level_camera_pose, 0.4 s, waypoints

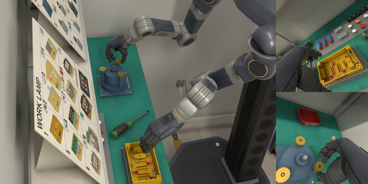R -51 1267 1468, 1 100 -1, -89 1 46, 28, tips 9 26 123, 23 73 126, 6 65 124, -11 43 56, -22 42 51. L 109 1207 986, 0 100 0, 96 0 27, 96, tips 15 12 123, 21 -106 124, 4 -106 125, -13 -107 122, -28 -104 102. Base. Camera 2146, 2 70 71, 100 -3 0
R487817617501600499411501546028t500500500i500500500m500500500r500500500l500500500 L527802497500600500596500527096t500500500i500500500m500500500r500500500l500500500 B500500500

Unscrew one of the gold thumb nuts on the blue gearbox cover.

R487817616500600500422500563013t507508499i500499499m500499500 L527802496500600500596500527096
